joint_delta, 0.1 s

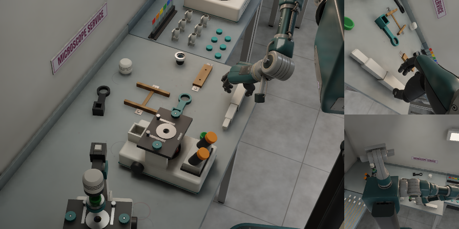R joints 16 73 -91 131 -16 -86 102, 226 -305 66, -10 -32 -94, 96 -29 0, 43, tips 15 18 124, 24 76 125, 6 76 125, -10 40 66, -21 39 59. Torso joints 828. Base. Camera 385 862 1186, 3 -68 -73, -99 -9 5

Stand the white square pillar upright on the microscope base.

R499499500495499504501500t500500500i500501500m500500500r500500500l500500500 B500500500
